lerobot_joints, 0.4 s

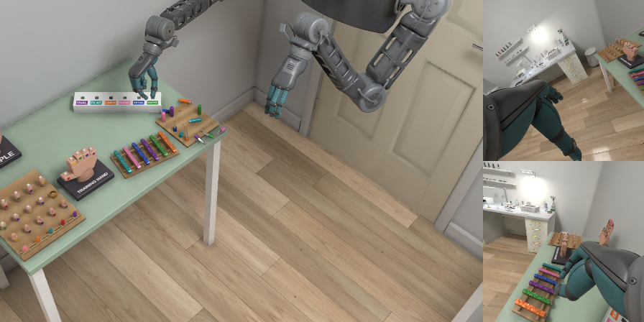R joints -14 41 13 104 50 -48 26, 508 -444 949, 23 38 -90, 93 -36 8, 5, tips 16 30 123, 17 55 123, 6 43 73, -10 40 66. L joints 25 -9 -37 120 -16 -115 29, 460 -3 1138, 0 0 -100, -100 0 0, 96, tips 15 12 123, 21 -106 124, 4 -106 125, -13 -107 122. Torso joints 467. Base. Camera 1614 468 2301, -58 -29 -76, -51 85 7
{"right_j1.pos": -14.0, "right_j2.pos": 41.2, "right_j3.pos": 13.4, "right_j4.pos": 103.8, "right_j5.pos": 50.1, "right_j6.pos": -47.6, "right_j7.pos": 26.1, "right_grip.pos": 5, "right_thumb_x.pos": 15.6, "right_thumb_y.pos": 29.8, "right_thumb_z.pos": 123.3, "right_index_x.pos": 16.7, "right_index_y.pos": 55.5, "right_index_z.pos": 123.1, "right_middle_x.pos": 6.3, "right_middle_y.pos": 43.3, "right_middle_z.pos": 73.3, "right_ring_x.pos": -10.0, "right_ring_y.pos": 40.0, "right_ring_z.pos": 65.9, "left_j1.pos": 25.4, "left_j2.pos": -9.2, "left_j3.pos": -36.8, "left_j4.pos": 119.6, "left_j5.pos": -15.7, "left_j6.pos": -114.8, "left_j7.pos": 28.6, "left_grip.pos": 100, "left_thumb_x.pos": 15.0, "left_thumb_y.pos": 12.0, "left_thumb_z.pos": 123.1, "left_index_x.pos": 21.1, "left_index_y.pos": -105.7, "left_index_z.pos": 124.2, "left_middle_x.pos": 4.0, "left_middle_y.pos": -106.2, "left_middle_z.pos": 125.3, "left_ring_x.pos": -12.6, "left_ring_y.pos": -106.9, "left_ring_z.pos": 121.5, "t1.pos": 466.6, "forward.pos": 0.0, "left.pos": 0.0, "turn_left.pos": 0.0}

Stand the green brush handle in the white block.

{"right_j1.pos": -10.6, "right_j2.pos": 35.7, "right_j3.pos": 6.3, "right_j4.pos": 90.0, "right_j5.pos": 51.0, "right_j6.pos": -35.2, "right_j7.pos": 18.0, "right_grip.pos": 8, "right_thumb_x.pos": 15.2, "right_thumb_y.pos": 30.1, "right_thumb_z.pos": 124.6, "right_index_x.pos": 14.9, "right_index_y.pos": 63.2, "right_index_z.pos": 125.9, "right_middle_x.pos": 6.3, "right_middle_y.pos": 43.5, "right_middle_z.pos": 74.5, "right_ring_x.pos": -10.0, "right_ring_y.pos": 40.2, "right_ring_z.pos": 66.1, "left_j1.pos": 25.4, "left_j2.pos": -9.2, "left_j3.pos": -36.7, "left_j4.pos": 119.6, "left_j5.pos": -15.7, "left_j6.pos": -114.8, "left_j7.pos": 28.6, "left_grip.pos": 100, "left_thumb_x.pos": 15.0, "left_thumb_y.pos": 12.0, "left_thumb_z.pos": 123.1, "left_index_x.pos": 21.1, "left_index_y.pos": -105.7, "left_index_z.pos": 124.2, "left_middle_x.pos": 4.0, "left_middle_y.pos": -106.2, "left_middle_z.pos": 125.3, "left_ring_x.pos": -12.6, "left_ring_y.pos": -106.9, "left_ring_z.pos": 121.5, "t1.pos": 466.7, "forward.pos": 0.0, "left.pos": -0.1, "turn_left.pos": 0.0}
